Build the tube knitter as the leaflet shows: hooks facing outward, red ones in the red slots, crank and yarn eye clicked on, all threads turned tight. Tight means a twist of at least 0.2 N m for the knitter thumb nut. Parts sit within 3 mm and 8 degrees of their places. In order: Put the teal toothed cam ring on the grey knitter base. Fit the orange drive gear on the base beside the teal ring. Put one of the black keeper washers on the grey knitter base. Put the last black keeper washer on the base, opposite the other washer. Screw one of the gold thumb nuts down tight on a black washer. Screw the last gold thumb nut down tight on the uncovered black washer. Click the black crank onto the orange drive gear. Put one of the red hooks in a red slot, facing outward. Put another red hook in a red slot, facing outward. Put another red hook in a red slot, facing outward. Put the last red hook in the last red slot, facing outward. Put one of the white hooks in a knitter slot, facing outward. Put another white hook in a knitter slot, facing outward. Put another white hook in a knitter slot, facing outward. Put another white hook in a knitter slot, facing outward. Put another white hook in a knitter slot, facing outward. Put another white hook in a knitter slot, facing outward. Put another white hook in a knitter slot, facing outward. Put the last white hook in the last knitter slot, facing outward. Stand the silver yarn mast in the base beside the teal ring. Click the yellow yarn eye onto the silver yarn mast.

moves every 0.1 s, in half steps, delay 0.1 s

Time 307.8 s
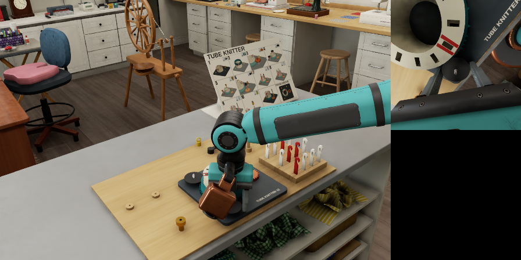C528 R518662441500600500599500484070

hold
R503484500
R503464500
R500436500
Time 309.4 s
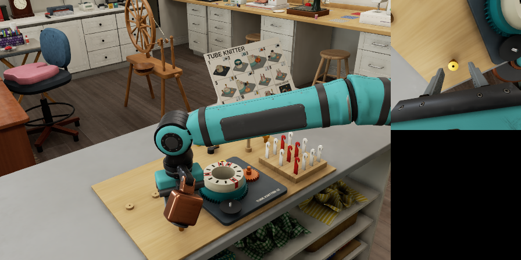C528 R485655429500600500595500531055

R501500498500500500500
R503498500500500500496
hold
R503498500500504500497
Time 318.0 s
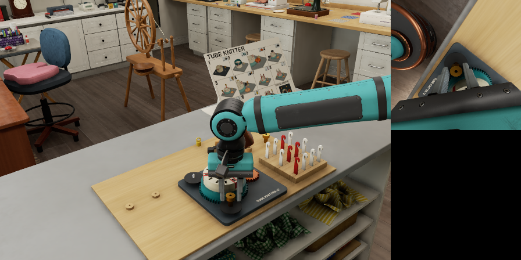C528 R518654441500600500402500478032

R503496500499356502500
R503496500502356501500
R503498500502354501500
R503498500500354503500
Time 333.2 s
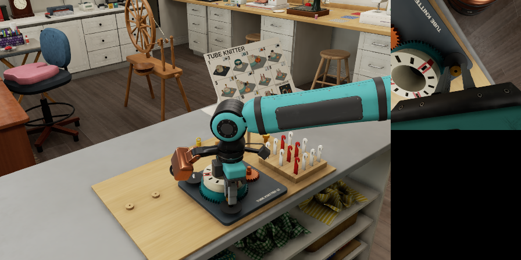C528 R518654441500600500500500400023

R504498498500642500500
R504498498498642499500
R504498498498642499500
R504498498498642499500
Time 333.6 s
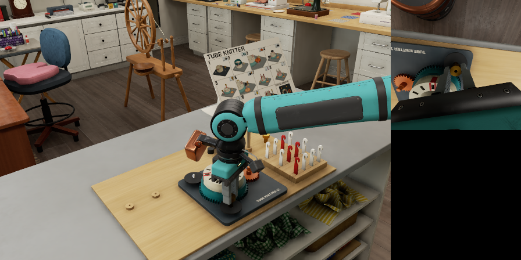C528 R518654441500600500421500439023

R504498498498640499500
R504498498498640499500
R504498498498642499500
R504498498498642499500
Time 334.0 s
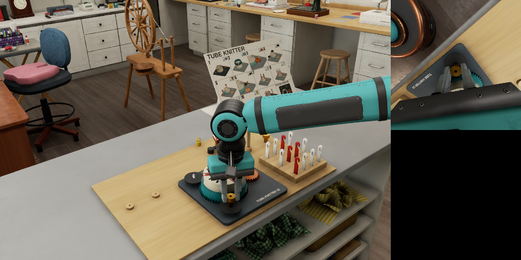C528 R518654441500600500401500515023

R504498498498642499500
R504498498498642499500
R503498497498642499500
R503498497499640502500
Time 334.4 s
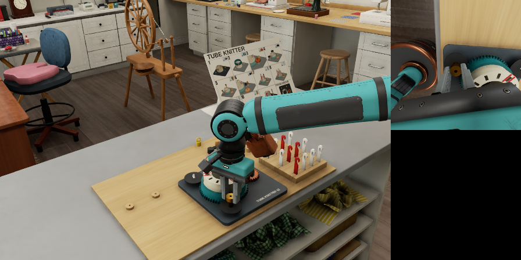C528 R518654441500600500435500576023

R501498498499638502500
R501498498499604502500
R503498500499562502500
hold
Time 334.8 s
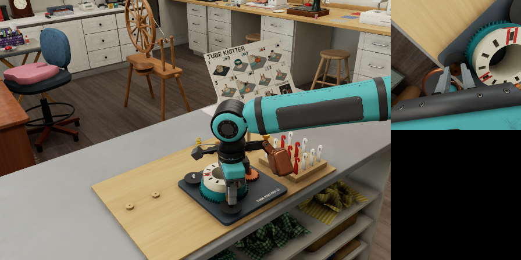C528 R518654441500600500503500600023

hold
hold
hold
hold
R501498498500454500510
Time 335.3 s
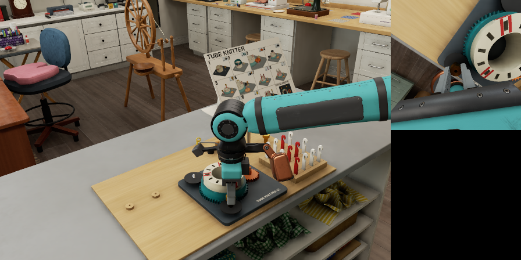C528 R518654441500600500506500600023

R501498498500410500509
R501498498500374500500
R503498500500362500500
R503496500500360500500
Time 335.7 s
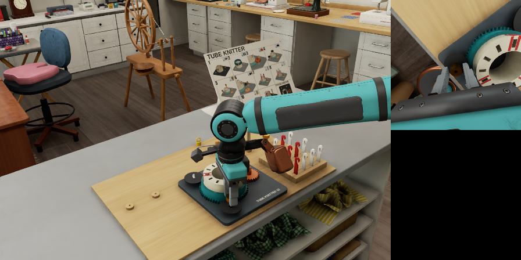C528 R518654441500600500459500591032

R503496500500358500500
R503496500500358500500
R503498500502358501500
R503498500500360503500
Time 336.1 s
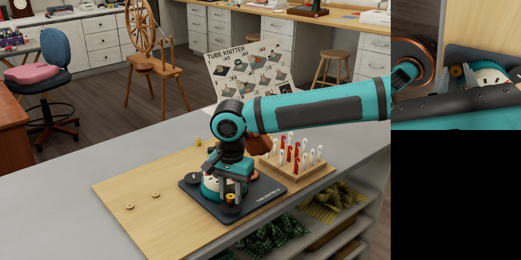C528 R518654441500600500403500523032

R503498500500360503500
R503498500500360500500
R503498500500358500500
R501498498500358500500
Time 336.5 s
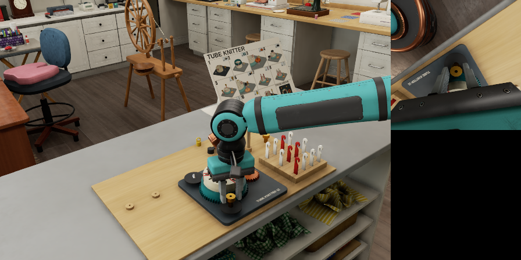C528 R518654441500600500411500455032

R503498500500358503500
R503496500500360503500
R503496500500360503500
R503496500500360500500
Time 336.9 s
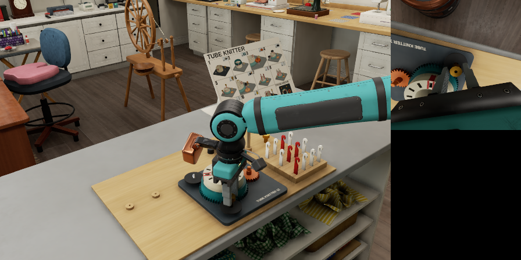C528 R518654441500600500481500402032

R503498500500360500500
R503498500500358500500
R503498500499358502500
R503498500499358502500
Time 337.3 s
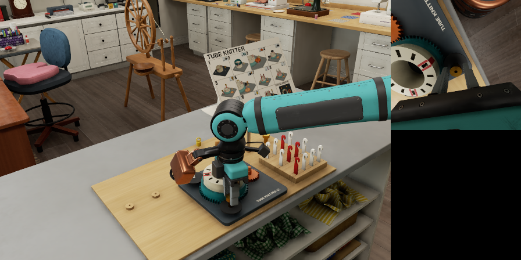C528 R518654441500600500558500419032

R503498500500360500500
R501498498500360500500
R501498498500362500500
R501498498500394500500
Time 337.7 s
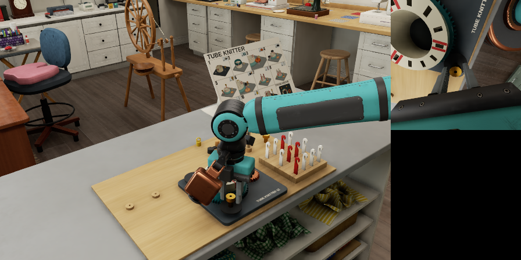C528 R518654441500600500599500485032

R503496500500440500468
R503496500500512500500
R503496500500574500500
R503498500498618499500
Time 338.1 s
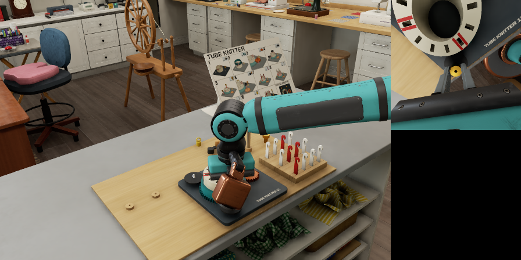C528 R518654441500600500600500496023

R503498500498636499500
R503498500498640499500
R503498500500640500500
R503498500500640500500
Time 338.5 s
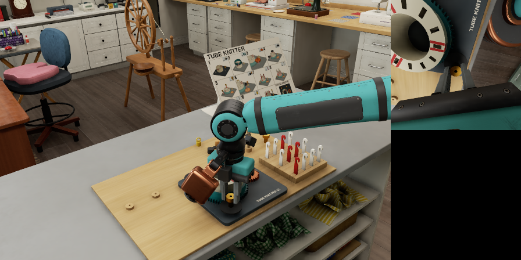C528 R518654441500600500575500434023

R503498500500640500500
R503498500500640500500
R504498498500640500500
R504498498498640499500
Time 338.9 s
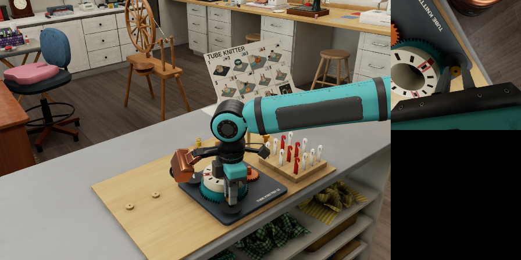C528 R518654441500600500505500400023

R504498498498640499500
R504498498498640499500
R504498498500640500500
R504496498500640500500
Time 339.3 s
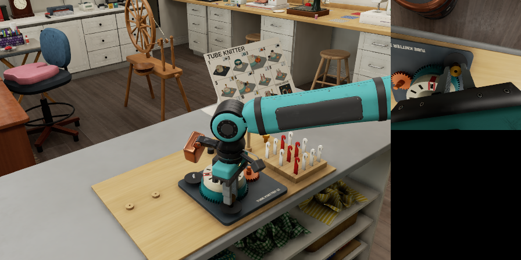C528 R518654441500600500425500434023

R504496498500640500500
R504498498500640500500
R504498498500640500500
R504498498500640500500
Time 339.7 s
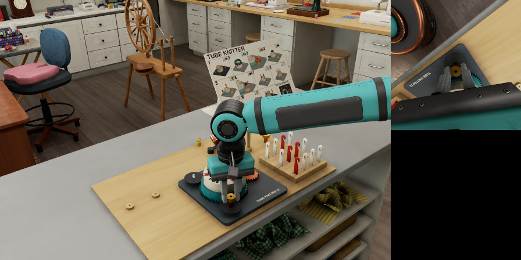C528 R518654441500600500400500499023

R504498498500640500500
R503496497499638502500
R503496497499604502500
R501496498499562502500
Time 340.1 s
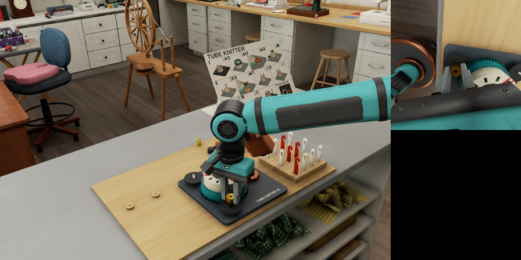C528 R518654441500600500433499574023

hold
R503496500498512499500
hold
hold
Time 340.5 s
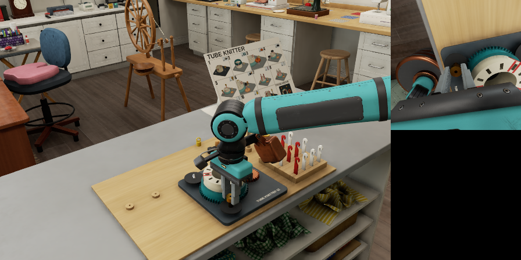C528 R518654441500600500440500580023

hold
R503498500500504500511
hold
hold
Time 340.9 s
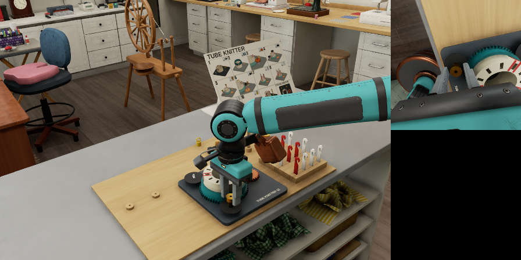C528 R518654441500600500442500581034

R503498500
R503490500
R503474500
R504452501500498500500
R506428505500496500500
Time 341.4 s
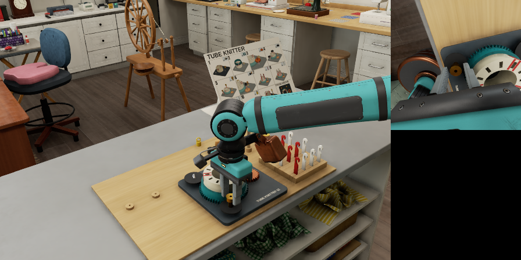C528 R519651441500600500442500581034

R511420518500486500500
R522436545500470500500
R536462577500448500500
R549488609500428500500
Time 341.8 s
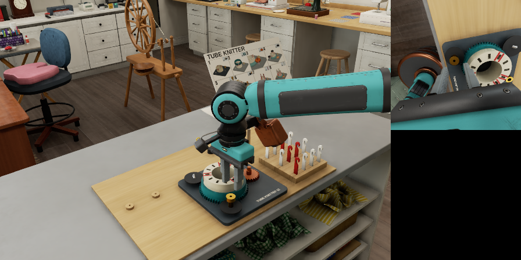C528 R520641445500600500434500575034

R559502631500414500509
R563510640502406501500
R565512644502402501500
R567512646502402501500
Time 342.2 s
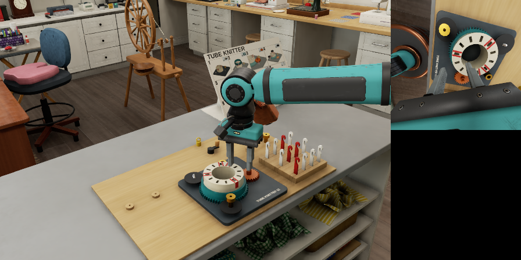C528 R530642469500600499404500529043

R565512647503402500500
R567512649503402500500
R565512647503402500500
R567512646502402501500
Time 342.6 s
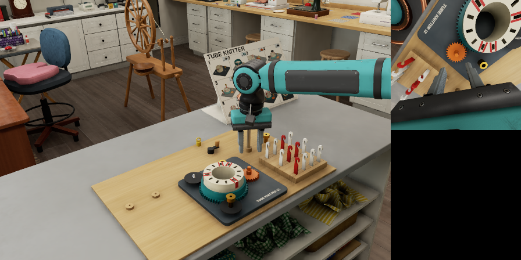C528 R540644490500600499402500481043

R567514646502402501500
R567512646502402501500
R567512646503404500500
R563512640503406500500
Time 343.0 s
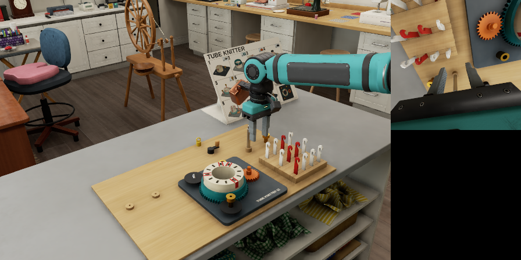C528 R550646514500600499427499431043

R557520627503416500500
R544532599502434501500
R530544566502454501500
R517546536
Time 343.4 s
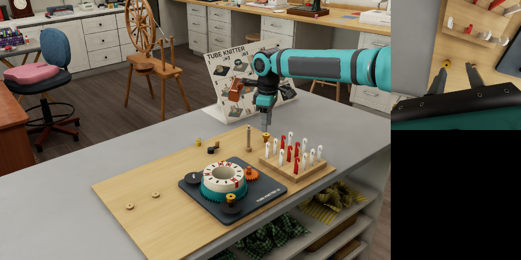C528 R559650534500600499465499406043

R509538514
R503522503
hold
hold
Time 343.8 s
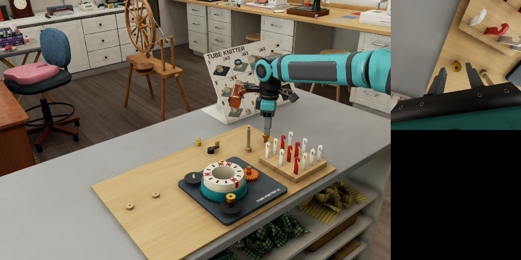C528 R560656537499600499472499404043

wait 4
R498498499
hold
hold
R500498497
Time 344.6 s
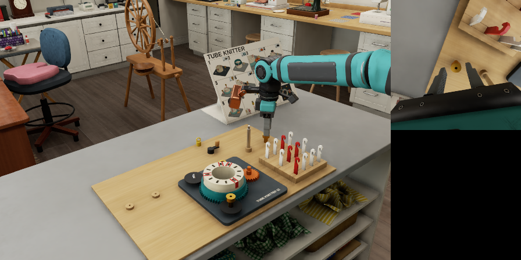C528 R560656537499600500472499404043

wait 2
R498506499
R497516500501502498500
R497524500
R497524500
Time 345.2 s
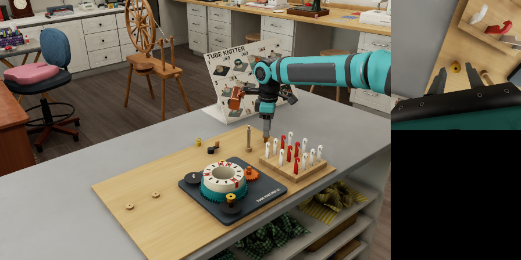C528 R559659537500600500471500404043

R500516500
R501510498500500500494
R501504498
R501502498500500500494
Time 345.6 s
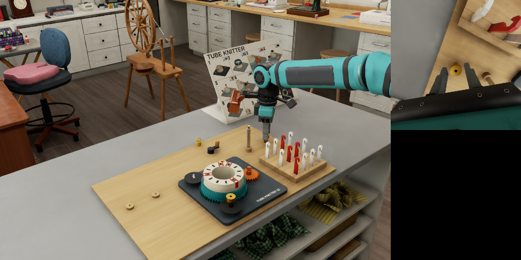C528 R559661537500600500471500404037

hold
R501498498500500500494
hold
R500496497500500500494
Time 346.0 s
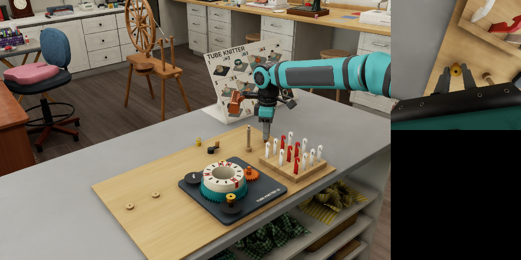C528 R560661537500600500471500404025

hold
hold
R501488498500498500500
R501476498500492500494
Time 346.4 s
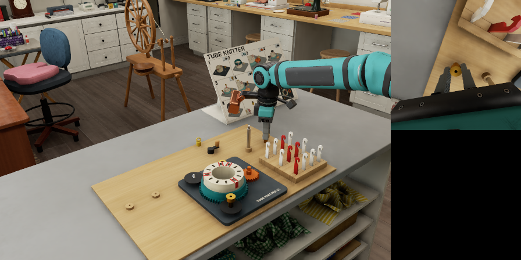C528 R559661537500600500471500404023

R501446498500474500500
R501416498500452500504
R498382496500426500500
R491364489499406502500
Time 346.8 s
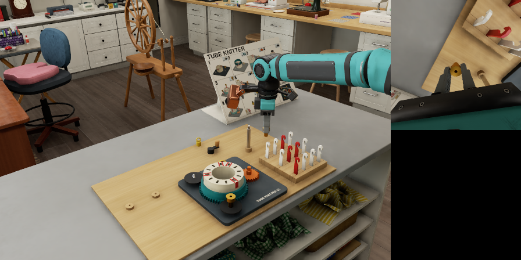C528 R559647537500600500500500400023

R476372473499392502500
R454398455500386500500
R427442431500386500500
R406480410500386500500
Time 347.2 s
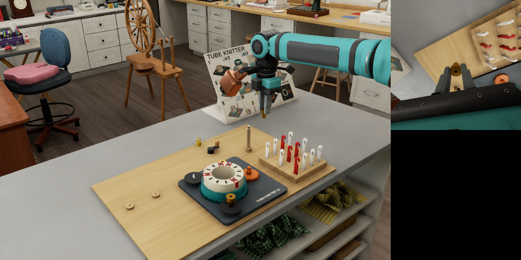C528 R551632529500600500560500420023

R391510397498390499500
R386526390497392500500
R385532389499394502500
R385536389499396502500
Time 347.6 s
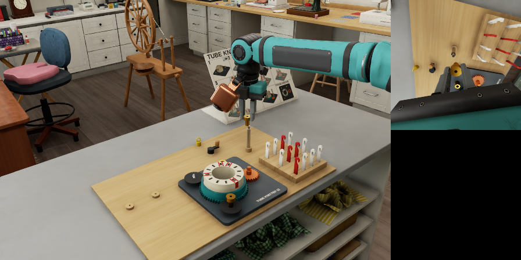C528 R532635512500600500595500470023

R385536389499396502500
R385538389499396502500
R385536392499398502500
R389534396499402502500
